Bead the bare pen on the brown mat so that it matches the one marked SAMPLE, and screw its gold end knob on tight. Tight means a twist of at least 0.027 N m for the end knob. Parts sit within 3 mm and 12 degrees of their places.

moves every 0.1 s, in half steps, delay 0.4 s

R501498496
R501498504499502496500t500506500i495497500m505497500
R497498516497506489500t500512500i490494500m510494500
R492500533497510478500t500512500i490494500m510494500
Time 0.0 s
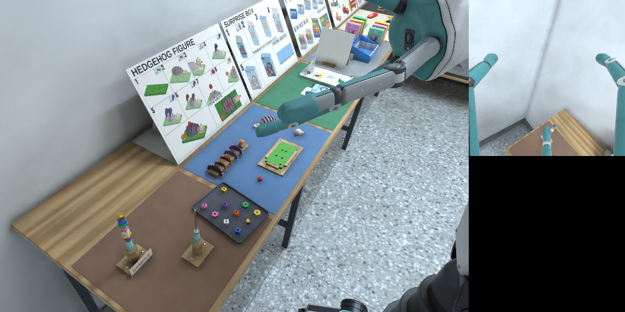C542 R507536319404520482487522597175t500404700i583548700m417548700e563506418

R489506549495514469500t500511500i491495500m509495500
R484516562493516462500t500511500i490495500m510495500
R481530574492518458500t500511500i491495500m509495500
R479546586492518458500t500511500i491495500m509495500
R477560593492518458500t500511500i491494500m509494500
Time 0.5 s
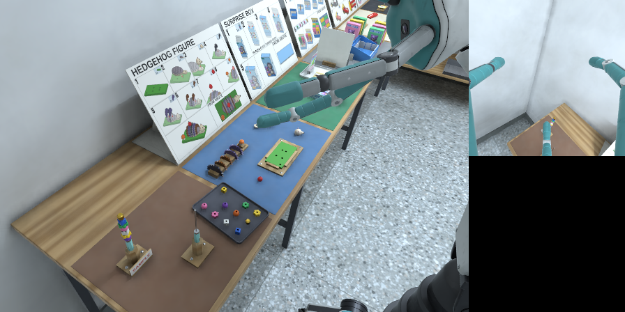C542 R506537323405527485492525597154t500417700i572541700m428542700e564507420

R476572595494520458500t500511500i491494500m509494500
R477580593494520458500t500511500i490494500m510494500
R477586587494520458500t500511500i490495500m510495500
R475592584492518460500t500511500i490495500m510495500
R476596581492518460500t500512500i490494500m510494500
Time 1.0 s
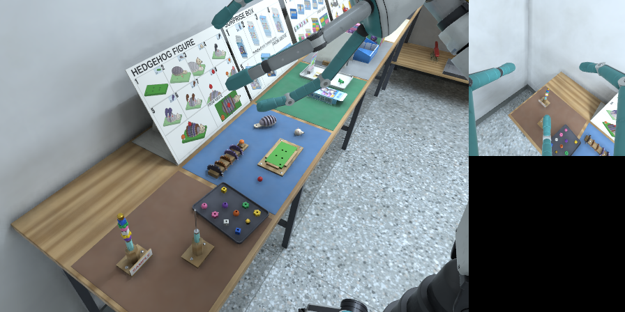C542 R502549344418557496515530594114t500438700i556532700m444532700e568519434

R478600577492518458500t500512500i490494500m510494500
R480604571494518458500t500512500i490494500m510494500e507558530
R479608567494520458500t500512500i489494500m511494500
R479610565494520458500t500512500i489494500m511494500
R481614561492520458500t500513500i489494500m511494500
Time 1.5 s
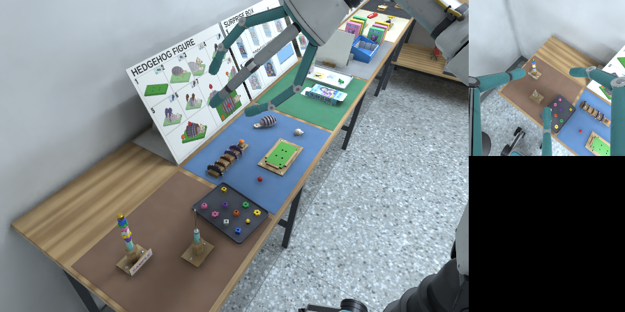C542 R498569361436577501535528590081t500455700i541524700m459524700e569531442

R481610553492518460500t500513500i489494500m511494500
R482602545494518460500t500506500i490494500m510494500
R485588533494518460500t500504500i495497500m505497500
R488574525494518460500t500503499i498498499m502498499
R488560517494516465500t500507498i493496497m507496497
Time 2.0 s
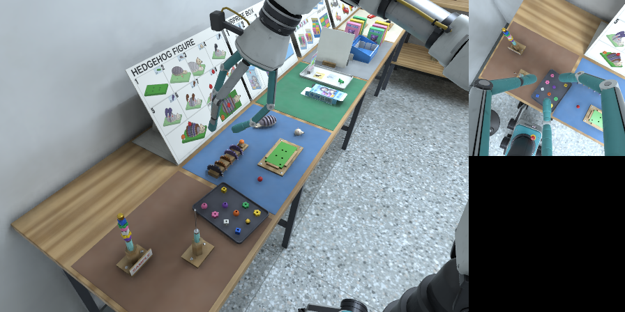C542 R496594376464593503554518582041t500476700i524514700m476514700e568543446

R492546512495514469500t500500499i499499500m501499500
R494528505497510478500t500498501
R497514501
hold
R503498499
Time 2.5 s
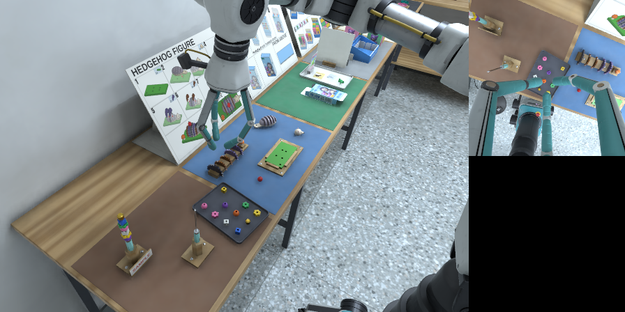C542 R494612384493600501568504573018t500485698i514508698m486508698e563554444

hold
hold
hold
R501496496
R502494494
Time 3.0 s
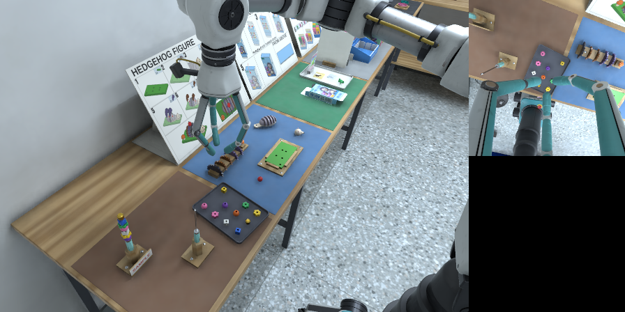C542 R494615384500600500570500571023t500482700i516509700m484509700e560556442

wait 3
R501500498
R505510497500504500500
R509526497500508500500
R515548499500512500500
R516568497500516500500
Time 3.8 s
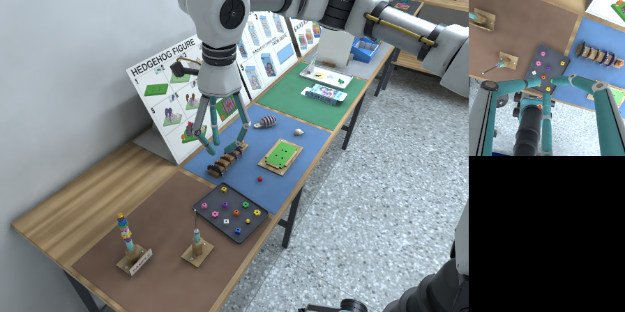C542 R495615384500600500570500571023t500482700i516509700m484509700e560556442

R516592497500518500500
R513610498502520501500
R511622497502520501500
R509620499500520500500
R505606497499520502500e508550502
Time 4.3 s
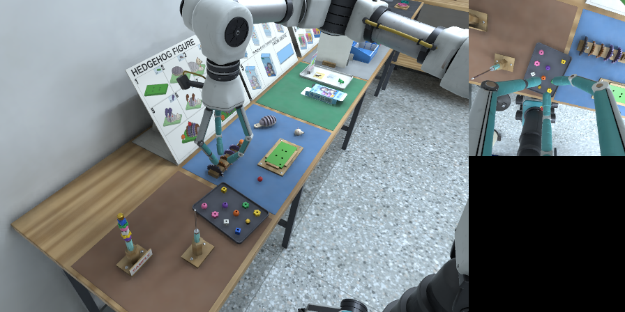C542 R497626384500600500576500565023t500482700i516509700m484509700e562561444

R503588499499520502500e508538502
R503564499499518502500e504528499
R503546497500514500500
R501524496
hold
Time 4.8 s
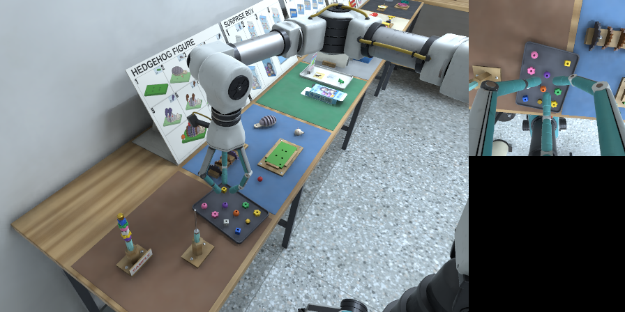C542 R498650384500600500585500552023t500482700i516509700m484509700e563573445

hold
R501498498
hold
hold
R501504498
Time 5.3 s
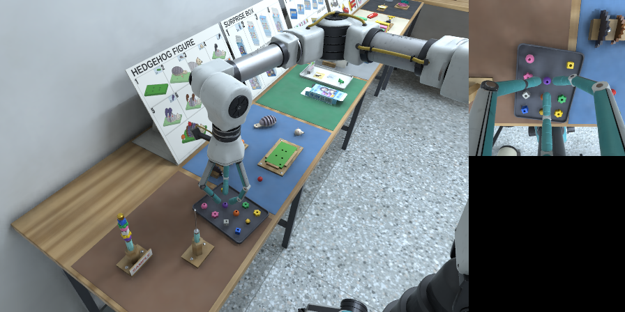C542 R498657384500600500588500547023t500482700i516509700m484509700e563576444

R503512499
R503518499
R503520497
R503522497
R501524496
R501524498
R501520498
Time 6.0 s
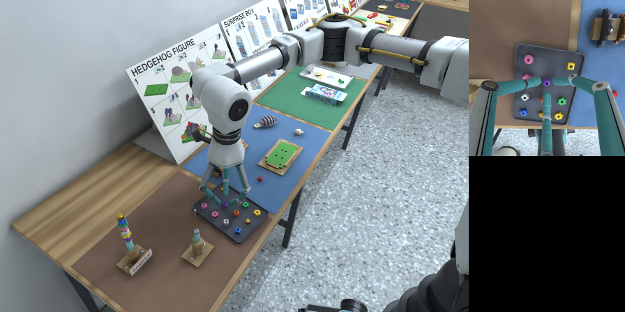C542 R499659384500600500588500547023t500482700i516509700m484509700e563577444

R501512498
hold
hold
R503502499t500503500i498499500m502499500
R503500499t500505500i496498500m504498500
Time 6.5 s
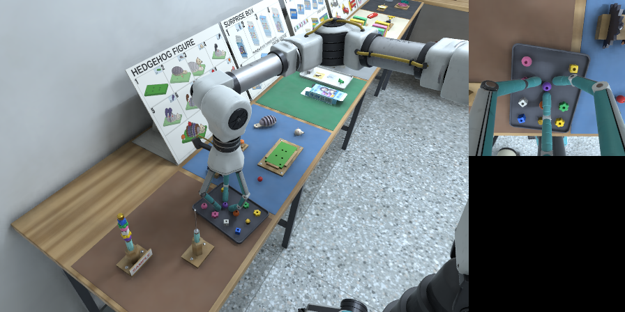C542 R499664384500600500588500547023t500482700i516509699m484509699e563579444

Rt500505500
Rt500505500i496498500m504498500
R503494499t500505500i496498500m504498500
R503488499t500501500i500499500m500499500
R501474498t500502498i497498498m503498498
R501456496i496497498
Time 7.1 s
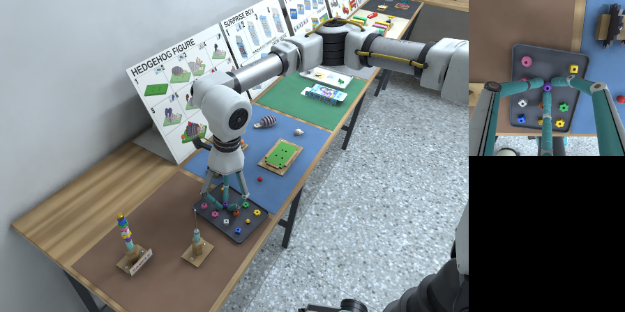C542 R499664384500600500588500547015t500487700i512507699m488507699e563579444

R501436496t500504499i495497499m505497499
R499422496
R499404491
R498390487
R494380479
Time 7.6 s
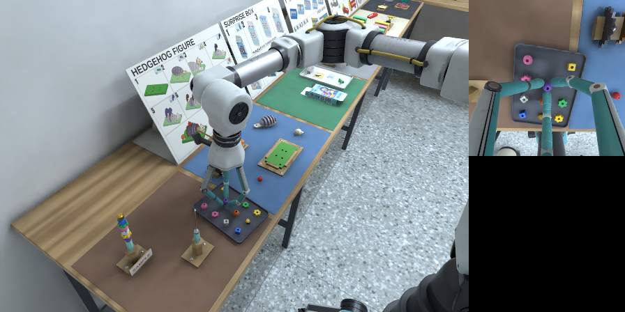C542 R499658384500600500588500547013t500488699i511507699m488507699e563576444

R490380472
R484386457
R478396443
R470412423
R465430411
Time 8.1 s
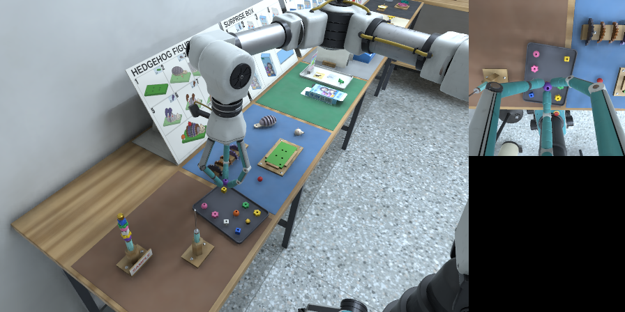C542 R498637382500600500588500547013t500489700i511507700m488507700e562568444

R461452404
R463470404
R466488414
R472498428
R479504447
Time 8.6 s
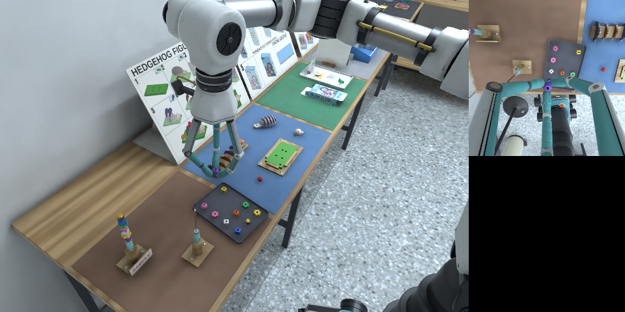C542 R492618368500600500588500547013t500489700i511507700m488507700e552558435

R487504462
R493502477
hold
hold
hold
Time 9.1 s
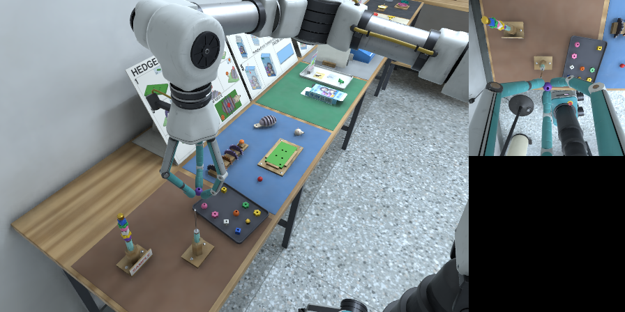C542 R485616352501600500588499547013t500489700i511507700m488507700e542555420

R499514497
R494530498
R494540498
R497536497
R501526496
R501522496
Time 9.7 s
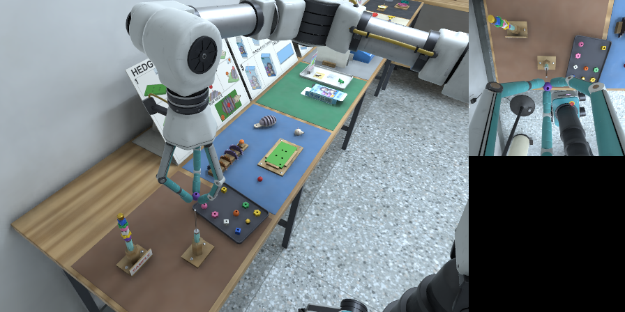C542 R484618350500600500588500547013t500489700i511507700m488507700e541557418

R501520498
R501524498
R501532498
R501542498
R501554498
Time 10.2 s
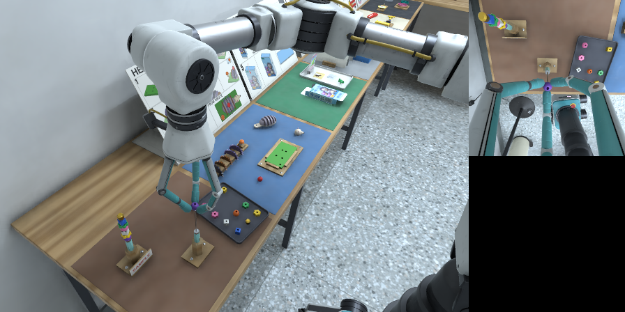C542 R484625350500600500588500547013t500489700i511507700m488507700e541560418

R501562498i495498498m505498498
R501560498
R501550496
R501534496
R501522496
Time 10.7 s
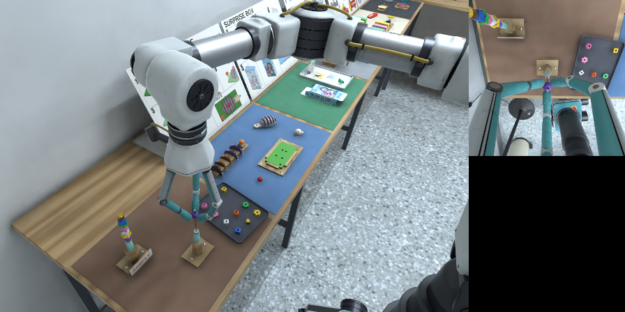C542 R483632350500600500588500547013t500489700i511507700m488507700e541564418

hold
hold
hold
Rt500502500i497498499m504498499
Rt500501500i499499500m501499500
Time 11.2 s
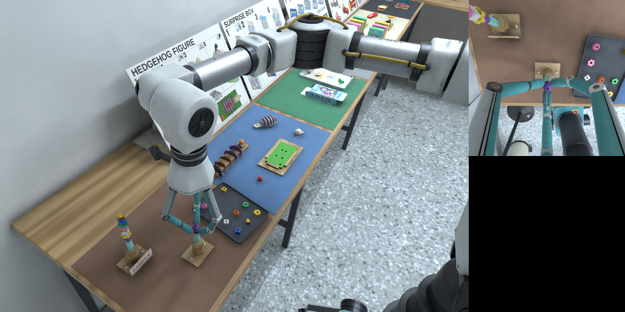C542 R483642350500600500588500547013t500489700i511507700m489507700e541569418

Rt500499500i501500500m499500500
Ri501501500m499501500
Rt500498500i502501500m498501500
Rt500497500i502501500m498501500
Rt500495500i503502500m497502500
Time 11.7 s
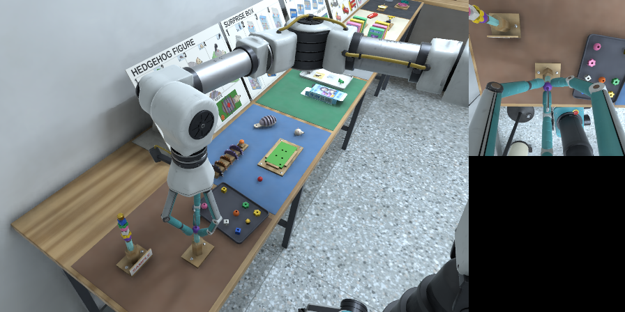C542 R483643350500600500588500547013t500488700i511507700m488507700e541570418

Ri502501500m498501500
hold
hold
hold
hold
hold
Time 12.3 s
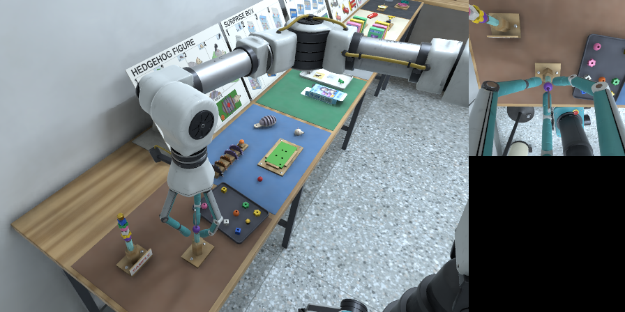C542 R483643350500600500588500547023t500482700i515509700m484509700e541570418

R501492498
R501482498
R501464498500498500500
R503446499500494500500
R503422499500490500500
R504404499502486501500
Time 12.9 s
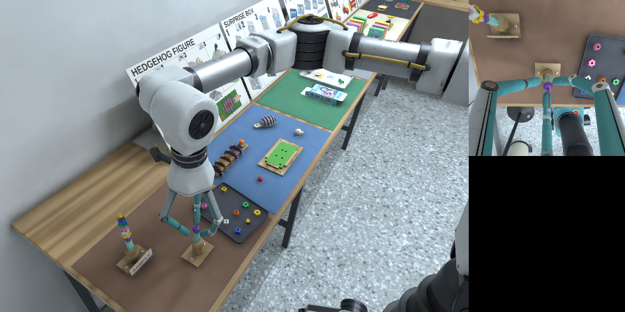C542 R483643350500600500588500547023t500482700i515509700m484509700e541569418

R513392504500484500500
R526390517502482501500
R551408537500482500500e535448549
R575432555500482500500e551464571
R591466569500482500500e563488585
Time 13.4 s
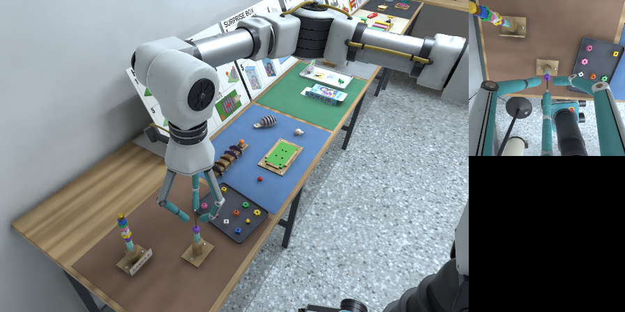C542 R484626351500600500584500554023t500482700i515509700m484509700e541561419

R598494573501484498500
R595524572501484498500
R590548568501484498500
R578570558501482498500
R568588549501482498500
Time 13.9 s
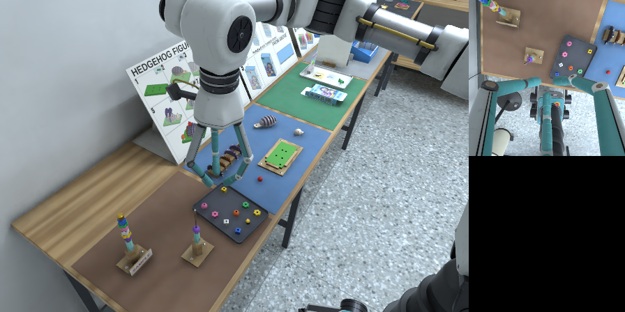C542 R499613363498600500576501564023t500482700i515509700m484509700e552554433

R553604538501482498500
R540614527501482498500
R526616519501482498500
R518614510500484500500
R509600505500484500500
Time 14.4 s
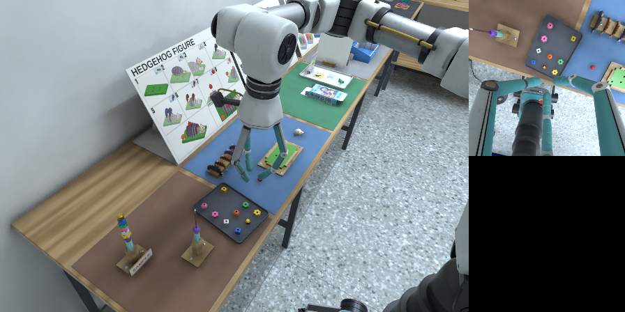C542 R515629375499600500568501574023t500482700i515509700m484509700e567564448

R506584502500484500500e511536504
R502562501502484501500
R501544498502488501500
hold
R501508496
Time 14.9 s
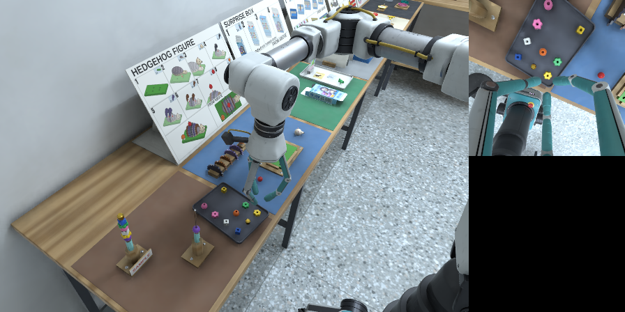C542 R519650378500600500559500581023t500482700i515509700m484509700e571574450

hold
hold
R501506498
R501514498498500499500
R501522498
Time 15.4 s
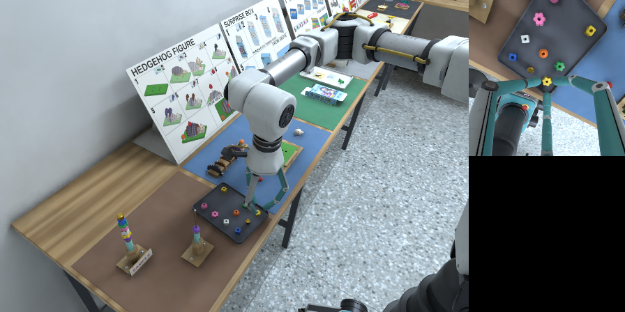C542 R519658379500600500553500585023t500482700i515509700m484509700e571577450

R500524500
R501522498
R501518498
hold
hold
hold
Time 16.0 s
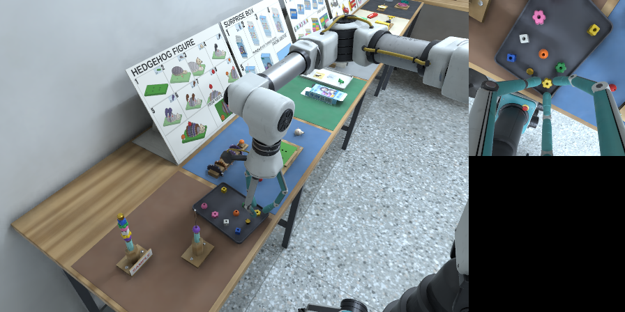C542 R519661379500600500553500585023t500482700i515509700m484509700e571579450

Rt500506500i496497500m505497500
hold
Rt500506500i495497500
Rt500506500i495497500m505497500
Rt500503499i498498499m503498499
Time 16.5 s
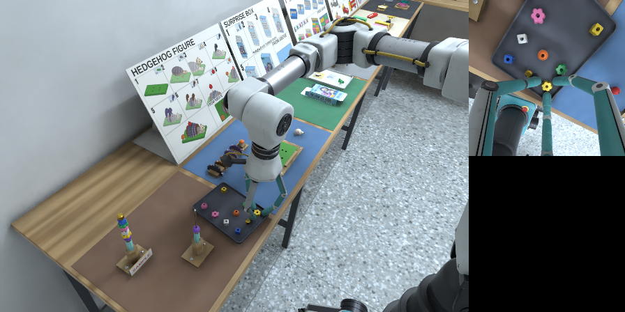C542 R519664379500600499553500585021t500484700i515509700m485509700e572580450

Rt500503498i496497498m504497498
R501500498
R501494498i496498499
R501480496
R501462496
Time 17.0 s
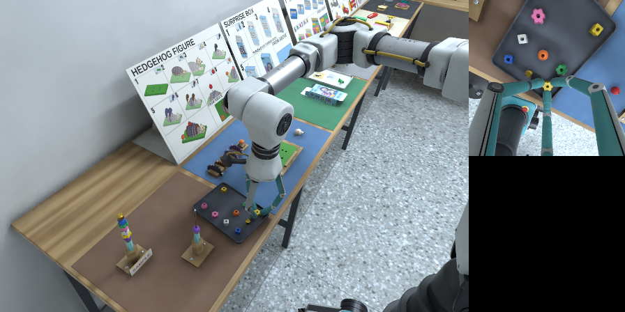C542 R519664379500600499553501585013t500488700i512507700m489507700e572580450

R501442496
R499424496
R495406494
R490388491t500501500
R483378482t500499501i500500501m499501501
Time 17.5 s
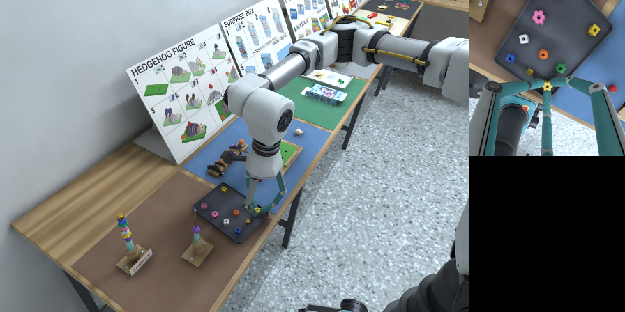C542 R519660379500600499553500585013t500488699i511507700m489507699e571579450

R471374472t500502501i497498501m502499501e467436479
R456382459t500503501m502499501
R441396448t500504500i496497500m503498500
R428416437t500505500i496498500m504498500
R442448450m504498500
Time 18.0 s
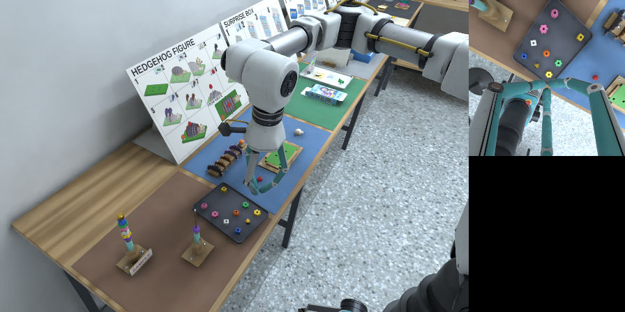C542 R516636376500600499553501585005t500491699i508505700m492505699e568567449

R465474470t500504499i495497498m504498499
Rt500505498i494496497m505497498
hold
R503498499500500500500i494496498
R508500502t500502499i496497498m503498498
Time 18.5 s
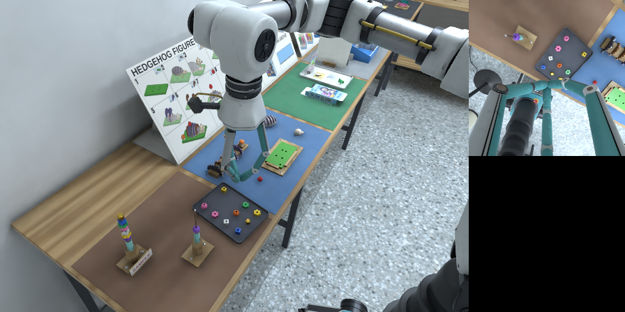C542 R504620367501600500553500585000t500495700i505504701m494504700e557559439

R515502507t500496499i502501499m497501499
R527510519500498500500t500489499i509504499m492504499
R539520529t500488500i510506500m491505500
R547538536
R552560540502498501500
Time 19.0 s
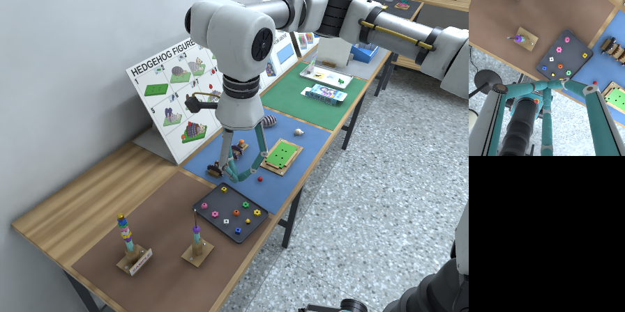C542 R504620367501600499553500585000t500494700i505503700m494504700e556559438

R549580537m499501500
R543596530500496500500
R531604522
R522606515500498500500
R514596509502498501500
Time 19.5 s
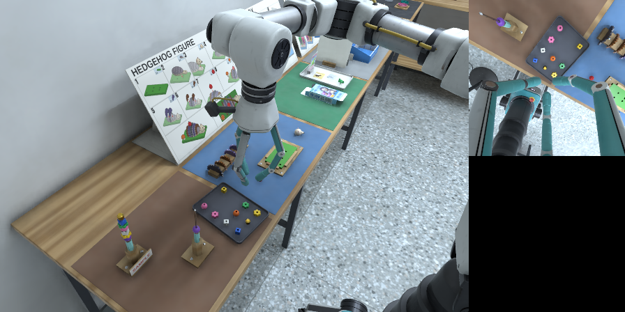C542 R514630375500600500552500585023t500482700i515509700m485509699e565564447

R510582503
R504564499
R503546499500498500500
R501528498
hold
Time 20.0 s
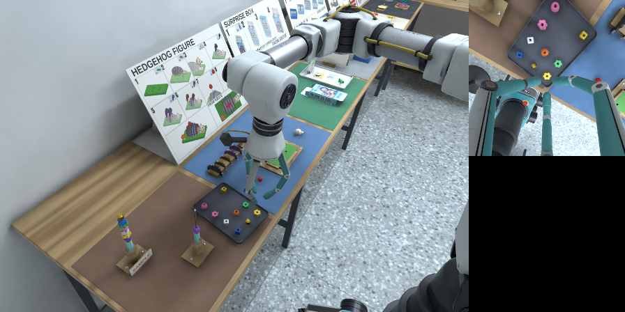C542 R519650379500600500551500586023t500482700i515509700m485509699e571573450

hold
hold
R501500496
R501506496
R502516494
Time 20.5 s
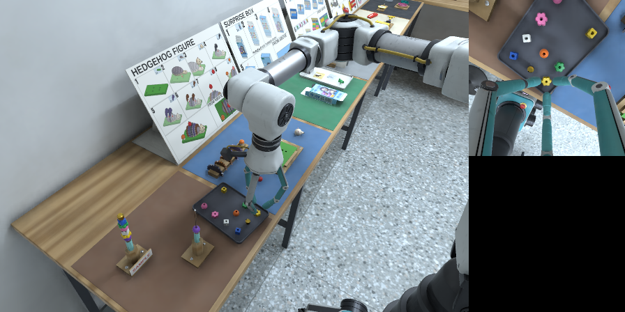C542 R519658379500600500550500587023t500482700i515509700m485509699e571578450

R501522496499500502500
R501526496
R501522498
R501516498
Re500498500
R501502496
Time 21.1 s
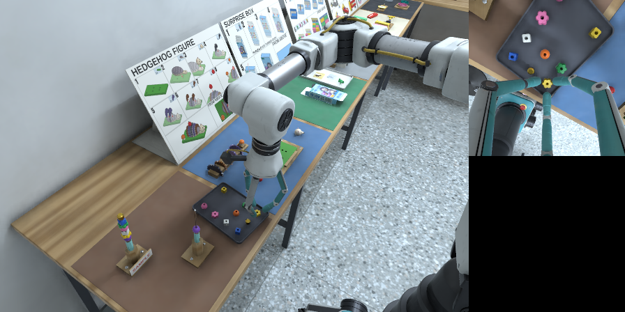C542 R519661379500600500550500587023t500482700i515509700m485509699e571580450

Ri501500500
hold
Ri501499500
Rt500503500i498498500m502498500
Rt500505500i496497500m503497500
